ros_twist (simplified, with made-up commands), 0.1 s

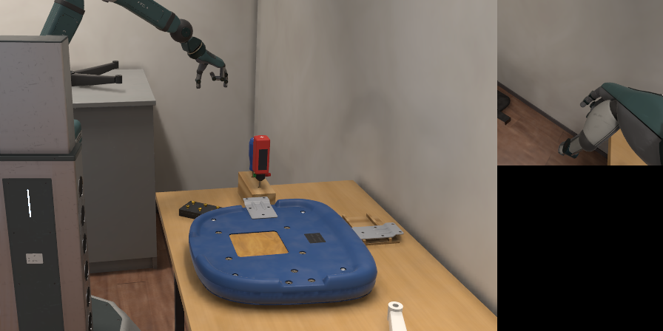R 357 -520 278, 24 3 -97, 17 -99 1, 54, tips 15 0 124, 15 94 125, 6 43 74. Base. Camera -1868 -468 787, 94 -8 -34, -7 -100 3

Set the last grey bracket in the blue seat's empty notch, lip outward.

twist: {linear: {x: 0.000, y: 0.000, z: 0.000}, angular: {x: 0.00, y: 0.00, z: 0.00}}
gripper: {position: 0.054}
thumb: {thumb_x: 0.000, thumb_y: 0.000, thumb_z: 0.000}
index: {index_x: 0.000, index_y: 0.000, index_z: 0.000}
middle: {middle_x: 0.000, middle_y: 0.000, middle_z: 0.000}
cmd_vel: {linear: {x: 0.234, y: -0.006}, angular: {z: -0.58}}
